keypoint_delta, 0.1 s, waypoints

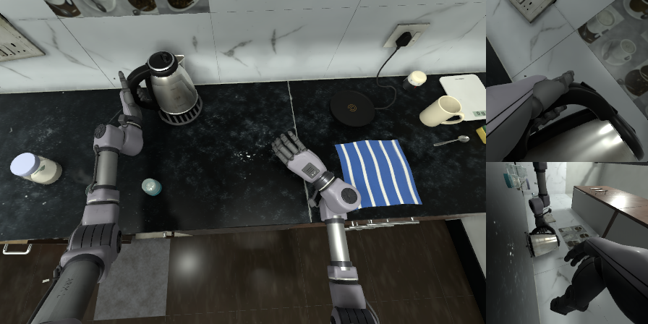R 140 619 287, -26 43 86, -77 -63 8, 75, tips 15 2 124, 25 92 126, 5 92 125, -15 92 122, -37 91 109. L -337 587 523, 63 -7 78, 78 5 -63, 0, tips 65 -95 79, 21 -40 74, 5 -38 71, -11 -37 68, -28 -44 79. Base. Camera 730, 0 93 36, 100 0 0

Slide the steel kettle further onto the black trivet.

R501500501t500500500i500500500r500500500l500501499 L501499499500499501500499501t498500501i500502492m500501489r500501492l501506493 B500500500
